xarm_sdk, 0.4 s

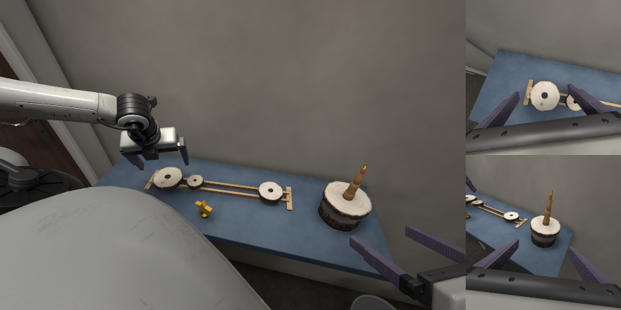R 517 10 98, 44 73 -53, 86 -52 0, 128. L 272 561 87, 22 36 -91, 85 -53 0, 128. Base. Head 49 40. Camera 126 64 515, 50 58 -64, 75 -66 0
right.set_servo_cartesian([516.6, 10.1, 97.6, -179.6, -57.9, 58.4])
right.set_gripper_position(850)
left.set_servo_cartesian([272.2, 561.2, 86.7, -179.7, -24.8, 57.8])
left.set_gripper_position(849)
base.move(0.0, 0.0, 0.0)
head.move(48.8, 40.0)

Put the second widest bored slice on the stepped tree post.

right.set_servo_cartesian([516.5, 10.0, 97.6, -179.6, -57.9, 58.4])
left.set_servo_cartesian([272.0, 560.9, 76.5, -179.7, -24.8, 57.8])
left.set_gripper_position(710)
base.move(-0.1, 0.0, 0.0)
